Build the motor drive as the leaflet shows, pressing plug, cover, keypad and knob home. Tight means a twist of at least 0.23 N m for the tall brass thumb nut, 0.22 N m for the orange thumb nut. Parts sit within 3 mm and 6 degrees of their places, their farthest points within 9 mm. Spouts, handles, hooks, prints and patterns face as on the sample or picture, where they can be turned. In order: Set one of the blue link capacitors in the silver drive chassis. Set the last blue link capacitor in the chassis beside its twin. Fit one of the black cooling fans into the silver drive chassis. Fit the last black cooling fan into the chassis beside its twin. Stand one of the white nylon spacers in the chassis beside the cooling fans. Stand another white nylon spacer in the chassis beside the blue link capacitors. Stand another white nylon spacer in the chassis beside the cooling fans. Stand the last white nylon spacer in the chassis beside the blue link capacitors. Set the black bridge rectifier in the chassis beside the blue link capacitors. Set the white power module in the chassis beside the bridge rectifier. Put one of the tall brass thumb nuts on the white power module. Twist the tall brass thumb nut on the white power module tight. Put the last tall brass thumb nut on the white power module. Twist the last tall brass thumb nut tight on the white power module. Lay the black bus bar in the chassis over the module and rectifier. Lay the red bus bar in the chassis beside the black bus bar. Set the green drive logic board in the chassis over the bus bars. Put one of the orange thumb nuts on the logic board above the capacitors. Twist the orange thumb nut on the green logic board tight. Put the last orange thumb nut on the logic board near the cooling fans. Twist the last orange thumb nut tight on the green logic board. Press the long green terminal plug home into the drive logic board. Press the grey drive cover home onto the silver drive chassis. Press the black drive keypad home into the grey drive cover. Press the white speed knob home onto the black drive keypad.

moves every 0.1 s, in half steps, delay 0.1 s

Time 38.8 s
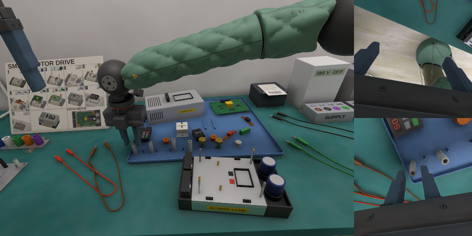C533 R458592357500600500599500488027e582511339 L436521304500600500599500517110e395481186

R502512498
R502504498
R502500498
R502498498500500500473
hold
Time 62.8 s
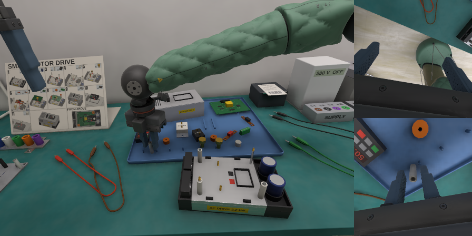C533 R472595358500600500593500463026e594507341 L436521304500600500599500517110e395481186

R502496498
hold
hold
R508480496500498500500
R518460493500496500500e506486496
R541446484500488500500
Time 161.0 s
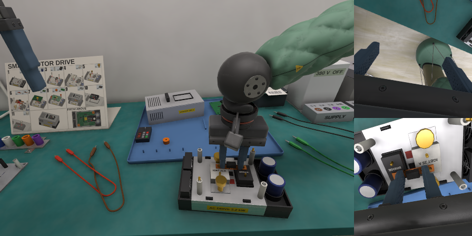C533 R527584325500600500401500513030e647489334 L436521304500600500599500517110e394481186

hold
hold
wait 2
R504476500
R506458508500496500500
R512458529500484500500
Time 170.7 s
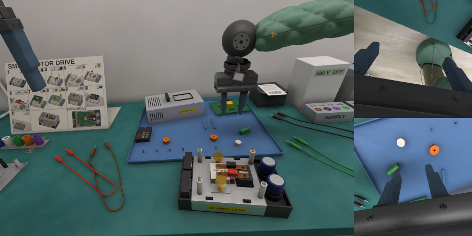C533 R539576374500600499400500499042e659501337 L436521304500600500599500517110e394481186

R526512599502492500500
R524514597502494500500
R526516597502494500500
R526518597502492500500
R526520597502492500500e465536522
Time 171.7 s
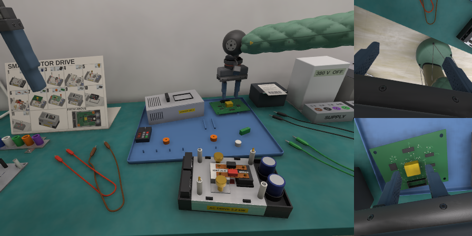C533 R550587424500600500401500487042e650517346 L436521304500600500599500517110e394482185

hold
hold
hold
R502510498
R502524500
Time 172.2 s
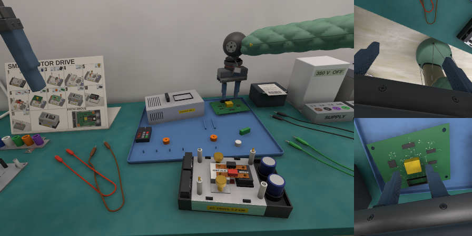C533 R551588425500600500401500486042e650518346 L436521304500600500599500517110e394482185

R502530500
R502526498
R502518498
R502512498
hold
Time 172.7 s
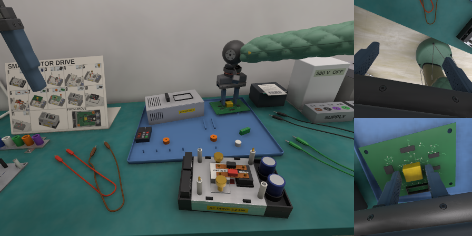C533 R551596425500600500401500486042e650521347 L436521304500600500599500517110e394481185

R502502498
R502498498500500500460
R502498498500500500460
R502496498500500500460
R502496498500500500471
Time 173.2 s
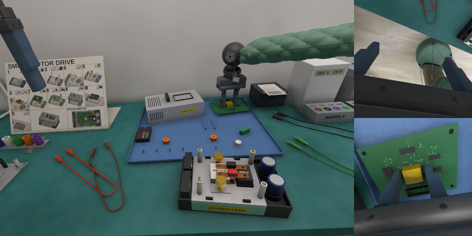C533 R551597425500600500401500486029e650522348 L436521304500600500599500517110e394481185

hold
hold
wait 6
R502472498
R502448494500496500500
R499426478500484500500e492472492
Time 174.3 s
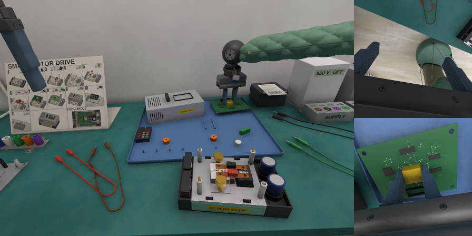C533 R550592425500600500401500485028e650520347 L436521304500600500599500517110e394482185

R492416458500468500500
R484418431500446500500
R479436411500430500500
R478454403500424500500
R476460399500420500500e512490493
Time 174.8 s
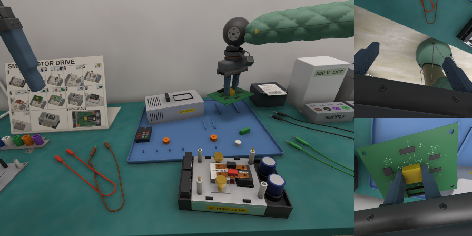C533 R546575408500600501418500443028e655512343 L436521304500600500599500517110e394482185

R476468399498418500500e508494496
R476474401498420500500e504502500
R474478399498420500500e500504502
R474482399500420500500e496506504
R476484399500420500500e492510506
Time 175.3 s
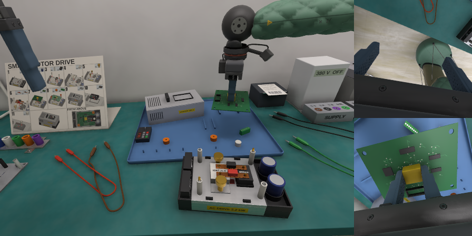C533 R538567378500600501488501401028e660508341 L436521304500600500599500517110e394481185

R476486399498420500500e490510507
R476490399498420500500e486512509
R476494401500422500500e483514511
R476498401498422500500e477516513
R474500399498420500500e473518514
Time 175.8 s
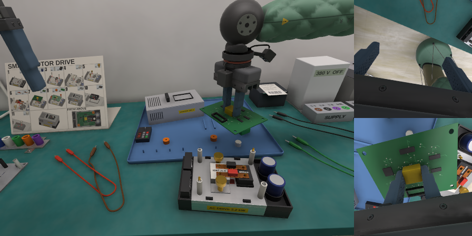C533 R532565351500600500561500420028e658510342 L436521304500600500599500517110e394481186

R474504401500420500500e467516514
R476508403500422500500
R479514411498430500500
R481524421498438500500
R489526449500458500500
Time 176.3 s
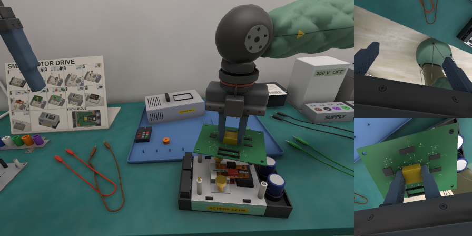C533 R525569328500600500596500473028e651513344 L436521304500600500599500517110e394481186

R494524470500478500500
R499514488498492500500
hold
hold
hold
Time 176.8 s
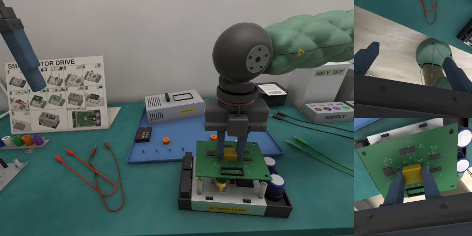C533 R524573322500600500599500488028e648517347 L436521304500600500599500517110e394481186

R502504496e494500500
R502510496502500500500
R502510498
R502508500
R504510498
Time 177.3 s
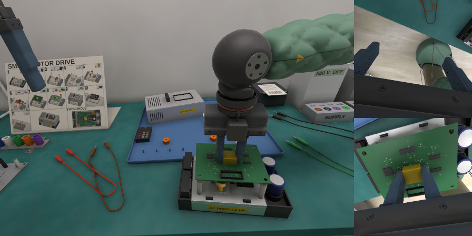C533 R524576322500600500599500488028e647517347 L436521304500600500599500517110e395481186

R504512498
R502508498
R502504500
hold
hold
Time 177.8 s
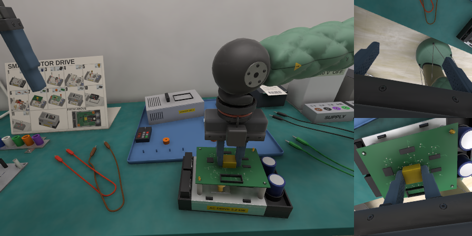C533 R524579322501600500599499488028e647519347 L436521304500600500599500517110e395481186

hold
hold
R502498498
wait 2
R502500500500500500510
R502500500500500500507
R502500498
hold
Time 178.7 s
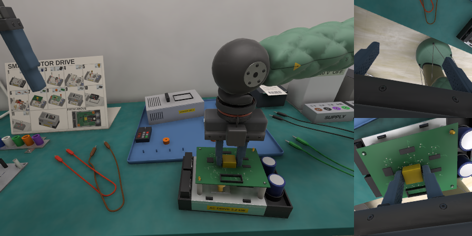C533 R524579322501600500599499488037e647519347 L436521304500600500599500517110e395481186

hold
hold
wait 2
R502476500
R500458502
R485454519
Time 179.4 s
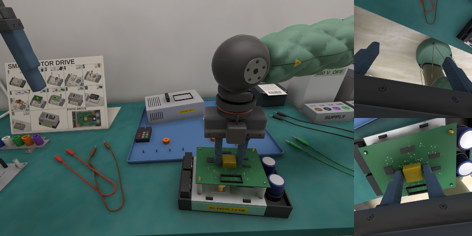C533 R524576322501600500599499488035e647519347 L436521304500600500599500517110e395481186

R466462538
R449484559e452502509
R436504576500500500503e439510512
R433518582
R434526580
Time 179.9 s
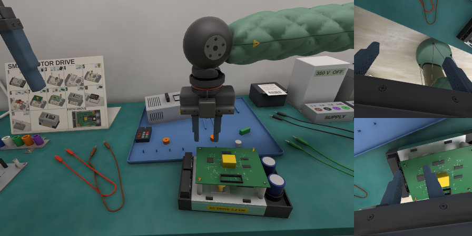C533 R511571337501600499599499488038e638517348 L436521304500600500599500517110e394481186

R436532578502500502500
R436536578
R438540574
R440544574e426536506
R448544565e432534504
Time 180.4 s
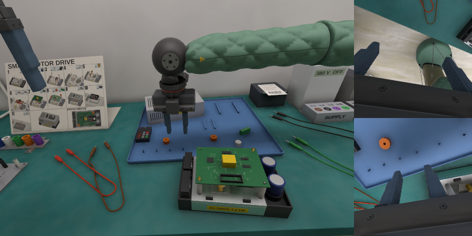C533 R491583361501600499599499488038e617526351 L436521304500600500599500517110e395481186

R455542555e440536503
R470536534
R485528517
R494514506
hold
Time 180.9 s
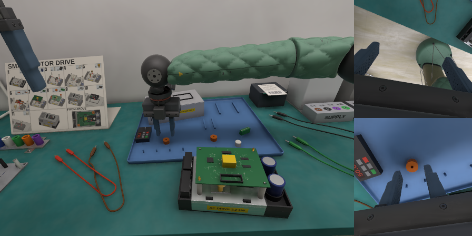C533 R483592370501600500599499488038e608532351 L436521304500600500599500517110e395481186

hold
hold
R502508498
R502520498
R502524498
R502522498
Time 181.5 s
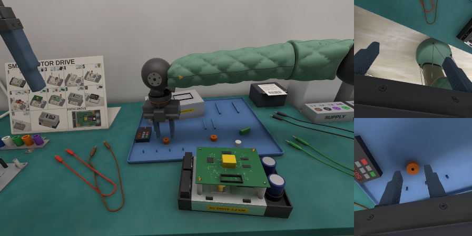C533 R483595370500600500599500488038e608533352 L436521304500600500599500517110e395481186

R502518498
R502512498
R502504500
R502500500
hold
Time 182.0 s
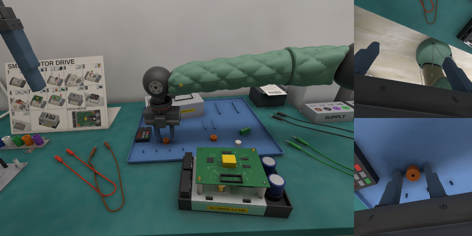C533 R483600370500600500599500488038e608536352 L436521304500600500599500517110e395481186

R502498498500500500462
hold
hold
hold
hold
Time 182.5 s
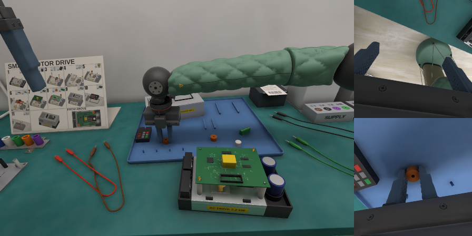C533 R483600370500600500599500488022e608536352 L436521304500600500599500517110e395481186

hold
R510478493500496502500
R519456487500488502500
R541438474500472500500
R560430458500456500500
R577430449500444500500
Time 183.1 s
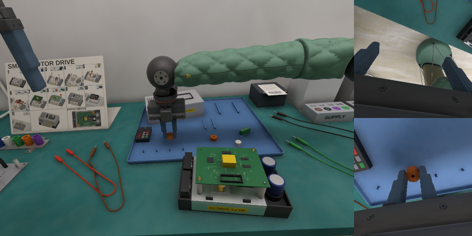C533 R491588365499600501600501509022e618531352 L436521304500600500599500517110e395481186

R585440445498440498500e572480496
R591446443498434498500
R591452441500432498500
R591456439500432500500
R595460436498430500500
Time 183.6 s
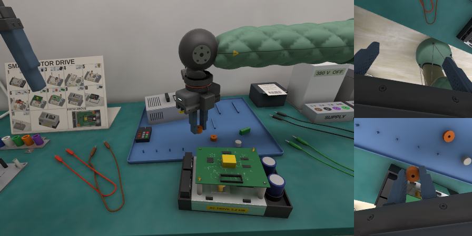C533 R512576351500600501580500560022e636526351 L436521304500600500599500517110e395481185

R598468436498428498500e581504487
R595478438500432498500
R585490443500438498500
R575506450498444498500
R548518469498464500500
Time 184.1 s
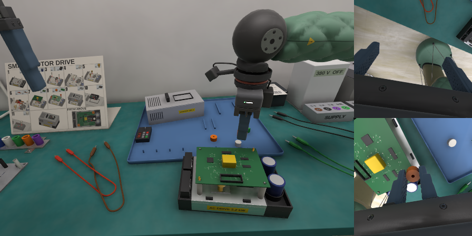C533 R537570335500600501529499596022e660528347 L436521304500600500599500517110e394481186

R525522485500482500500
R510516493
hold
hold
hold
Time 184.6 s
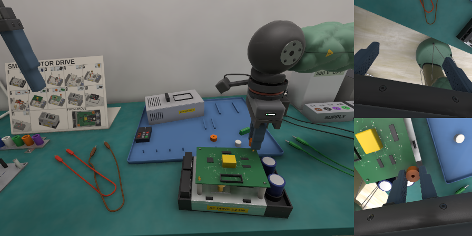C533 R541574333500600500517500599022e666532346 L436521304500600500599500517110e394482186

R504502498
R504510496
R502512498
R502508500
R502508498e498504502
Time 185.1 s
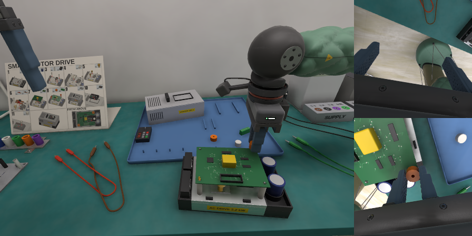C533 R542577332500600500517500599022e666534346 L436521304500600500599500517110e394481186

R502508498
R502504498
hold
hold
R502498498500544500500
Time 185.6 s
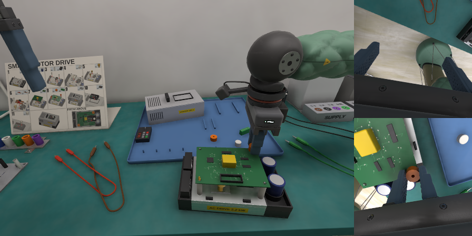C533 R542578332500600500517500599022e666534346 L436521304500600500599500517110e394481186

R502498498500590500500e498486498
R502498498500604500500e500478496
R504498498500604500500e500474494
R504498498500608500500
R504498498500610500500e500474494
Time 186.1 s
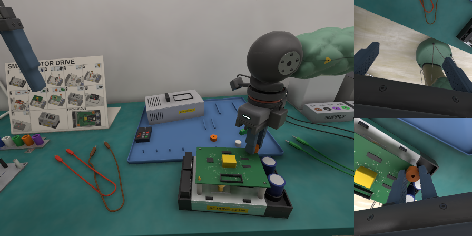C533 R542578332500600500585500553022e667528345 L436521304500600500599500517110e394481186

R502498498500606502500
R502498498500606500500e498472494
R504498498500608500500
R504498498500606500500e498472492
R504498498500606500500
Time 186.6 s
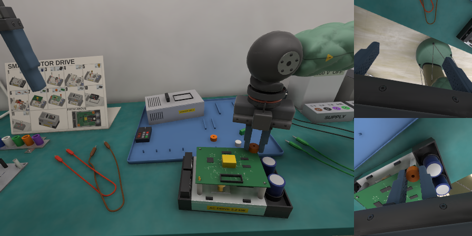C533 R542578332500600500584500446022e667518342 L436521304500600500599500517110e394481186

R502498498500606500500e496470492
R502498498498608500500
R502498498498608500500
R502498498498608500500e491468490
R502498498498606500500
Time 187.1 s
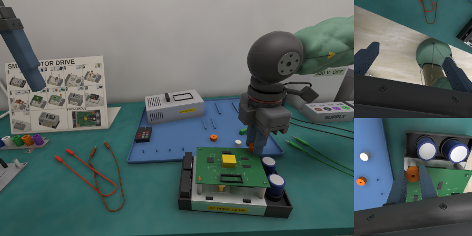C533 R542578332500600501509501400022e667511339 L436521304500600500599500517110e394481186

R502498498498608500500e491466488
R502498498498608502500
R502498496498606502500
R502498496498608502500e489464485
R502498496500604502500
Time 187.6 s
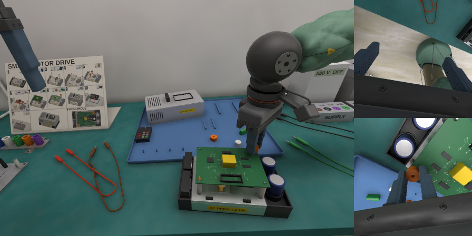C533 R542578332501600500420501441022e665500335 L436521304500600500599500517110e394481186

R502498498500606502500
R502498498500606502500e485460483
R502498498500608502500
R502498498500608502500
R502498498500608500500
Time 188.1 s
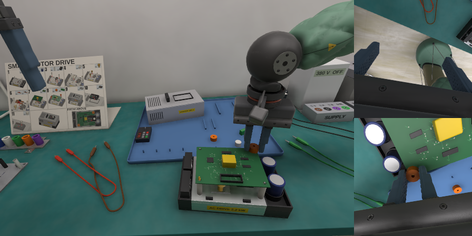C533 R542578332500600499407501537022e663487329 L436521304500600500599500517110e394481186

R502498498502606500500e472448472
R500496498502600500500
R502496498500562500500
hold
hold
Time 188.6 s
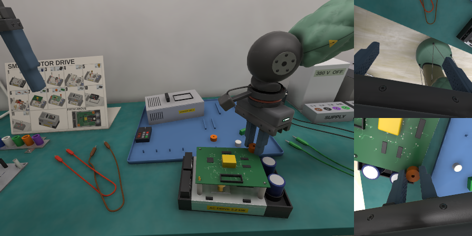C533 R542578332500600499461500592022e659475321 L436521304500600500599500517110e394481186

R502496498500500500500
hold
R502496498502500500510
R502496498502500500507
hold
hold
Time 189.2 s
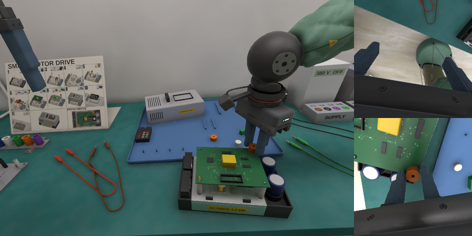C533 R542578332500600500461500592032e658475321 L436521304500600500599500517110e394481186

R502498498500492500500
R502498498500456500500
R502498498500416500500
R504498500500396500500
R504498500500394500500e512554533
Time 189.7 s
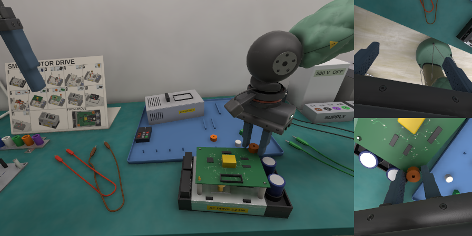C533 R542578332500600500420500560029e662483326 L436521304500600500599500517110e394481186

R502498498500392500500
R500496496500396500500
R502498498500396502500e508550528
R504498500500396502500
R504498500502396500500
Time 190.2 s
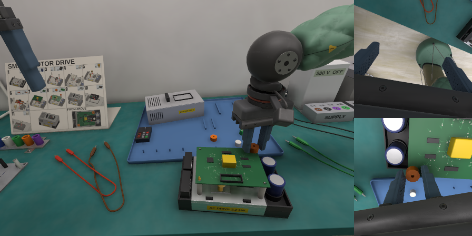C533 R542578332500600500407500464029e665496333 L436521304500600500599500517110e394481186

R502498498502394500500e501548524
R502498498500396500500
R502498498500396500500e499542520
R502498498500394500500
R502498498500394500500e499540518
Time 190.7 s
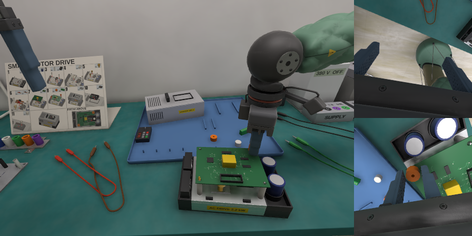C533 R542578332500600500471500404029e667505337 L436521304500600500599500517110e394481186

R502498498500392500500
R502498498500394500500
R502498498500396500500e497540516
R502498500500394500500
R502498498500394500500e497536514
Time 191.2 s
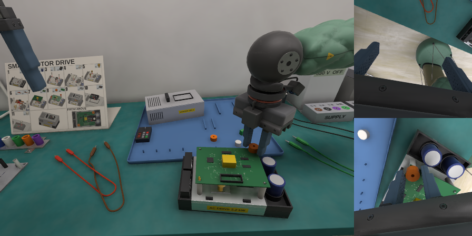C533 R542578332500600500566500425029e667515341 L436521304500600500599500517110e394481186

R504498498500396500500
R502496498500394500500e497534512
R502498500500396500500
R502498500500394500500e495532510
R504500498500394500500
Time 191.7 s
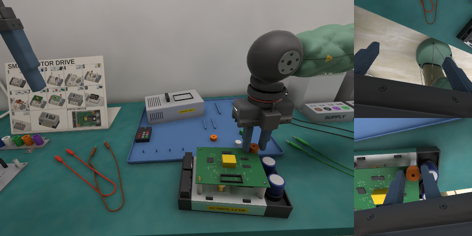C533 R542578332500600500599500515029e667524344 L436521304500600500599500517110e394481186

R502496498500396500500
R502498498500402500500e493532510
R502498498500440500500
hold
hold
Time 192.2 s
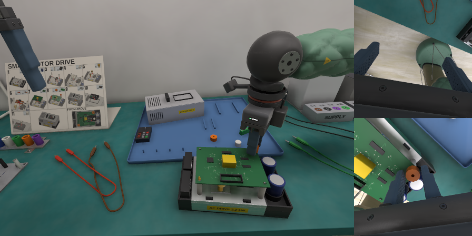C533 R542578332500600500560500580029e667531345 L436521304500600500599500517110e394481186

R502496498500500500471
hold
hold
R502498498
R502498498500508502500
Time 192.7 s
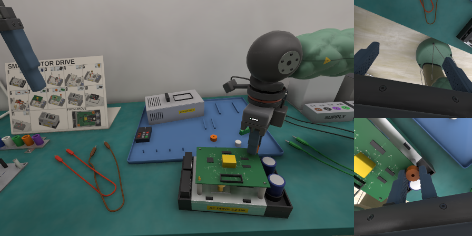C533 R542578332500600500560500580022e667531345 L436521304500600500599500517110e394481186

R502498498500544502500
R502498498500582500500e498480496
R502498498500600500500
R502498498500602500500
R502498498500602500500e500474494
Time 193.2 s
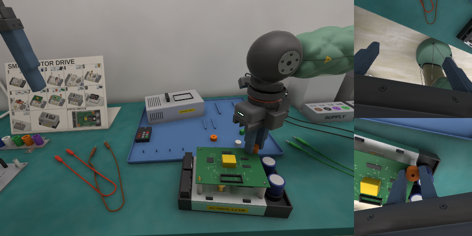C533 R542578332500600500598500521022e667526344 L436521304500600500599500517110e394481186

R502498498500600500500
R502498498500600500500
R502498498500602500500e498474494
R502498498500600500500
R504498498500600500500e496472492
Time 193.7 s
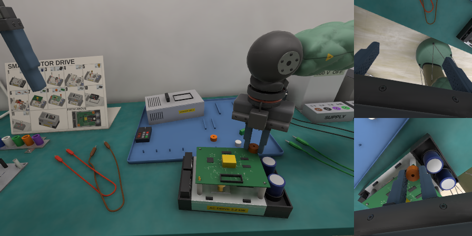C533 R542578332500600500579500439022e667519342 L436521304500600500599500517110e394481186

R504498498500602500500
R504498498500604500500e493470490
R504498498500602500500
R502498498500602500500e489468491
R502498498498602500500
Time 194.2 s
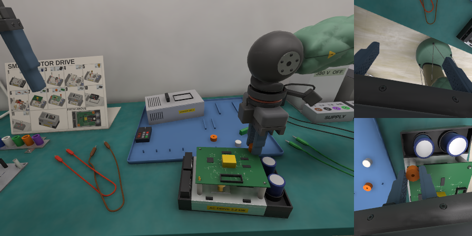C533 R542578332500600501494500400022e667510339 L436521304500600500599500517110e394481186

R502498498498602500500e489466489
R504498498498600500500
R502498496498600500500
R502498496500602500500e487464487
R502498496500602502500
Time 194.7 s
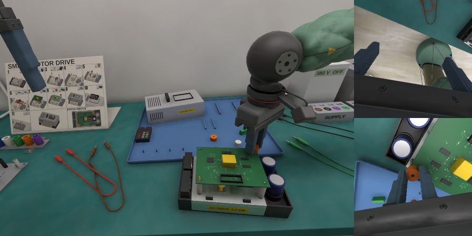C533 R542578332500600500410500457022e665497333 L436521304500600500599500517110e394481186

R502498496500602502500
R502498496500602502500e485462483
R502498496500602502500
R502498496500602502500e481458479
R502498496500602502500
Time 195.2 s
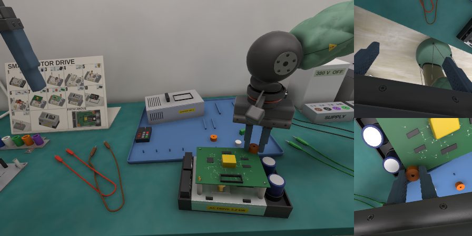C533 R542578332500600500410500543022e663487329 L436521304500600500599500517110e394481186

R502498496500602502500
R500498496500602500500e473454476
R500498496500594500500
R500498496500558500500
hold
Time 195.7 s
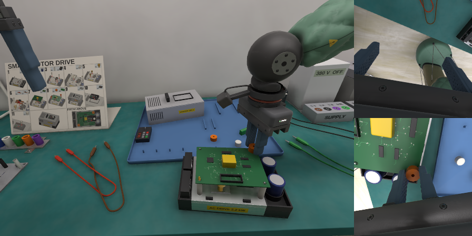C533 R542578332500600500480500598022e657473320 L436521304500600500599500517110e394481186

hold
hold
R500498496502500502510
R500498496502500502507
hold
hold
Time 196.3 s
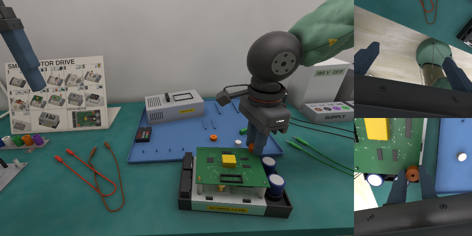C533 R542578332500600500482500598029e657473320 L436521304500600500599500517110e394481186

R502498500500490500500
R504498500500454500500
R504498500500414502500
R502498500500396502500e516556537
R502498498502392500500
